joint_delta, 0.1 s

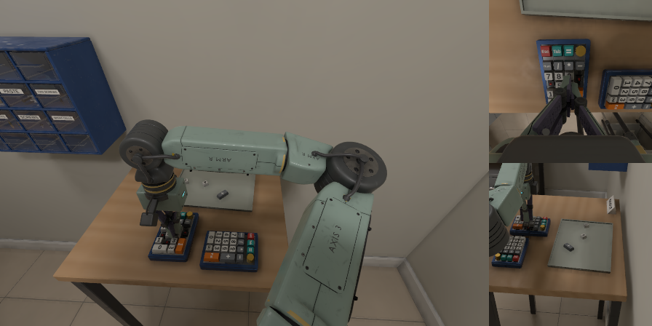R joints 44 100 -75 127 -73 96 -85, 566 134 60, 0 0 -100, -16 -99 0, 0. Torso joints 569. Base. Camera 242 -8 510, 78 -8 -62, -10 -100 0

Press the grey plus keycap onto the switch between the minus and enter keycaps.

R526506501464502508516521 B500500500
